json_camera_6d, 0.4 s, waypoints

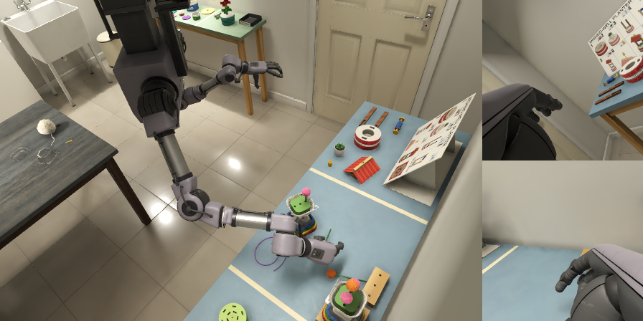R 319 291 1146, 47 2 88, 83 32 -45, 29, tips 15 16 124, 23 76 126, 5 44 74, -11 40 66, -27 38 59. L 143 -400 1623, 58 43 68, -81 34 48, 96, tips 15 22 118, 27 -115 120, 5 -117 119, -17 -116 115, -42 -112 96. Base. Camera 1151, -13 -67 -73
{"right": {"position": [0.319, 0.291, 1.146], "rotation": [0.293, -0.946, -0.138, 0.834, 0.323, -0.448], "gripper": 0.029, "thumb": [0.015, 0.016, 0.124], "index": [0.023, 0.076, 0.126], "middle": [0.005, 0.044, 0.074], "ring": [-0.011, 0.040, 0.066], "little": [-0.027, 0.038, 0.059]}, "left": {"position": [0.143, -0.400, 1.623], "rotation": [0.025, 0.834, -0.551, -0.811, 0.339, 0.477], "gripper": 0.096, "thumb": [0.015, 0.022, 0.118], "index": [0.027, -0.115, 0.120], "middle": [0.005, -0.117, 0.119], "ring": [-0.017, -0.116, 0.115], "little": [-0.042, -0.112, 0.096]}, "base": [0.000, 0.000, 0.000]}

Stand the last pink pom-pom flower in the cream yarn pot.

{"right": {"position": [0.320, 0.290, 1.146], "rotation": [0.296, -0.947, -0.128, 0.839, 0.321, -0.440], "gripper": 0.028, "thumb": [0.016, 0.017, 0.124], "index": [0.023, 0.076, 0.126], "middle": [0.005, 0.044, 0.074], "ring": [-0.012, 0.040, 0.066], "little": [-0.027, 0.038, 0.060]}, "left": {"position": [0.144, -0.401, 1.623], "rotation": [0.014, 0.841, -0.541, -0.812, 0.326, 0.485], "gripper": 0.095, "thumb": [0.015, 0.023, 0.118], "index": [0.027, -0.118, 0.117], "middle": [0.005, -0.116, 0.120], "ring": [-0.017, -0.116, 0.116], "little": [-0.042, -0.112, 0.096]}, "base": [-0.064, -0.044, 0.075]}
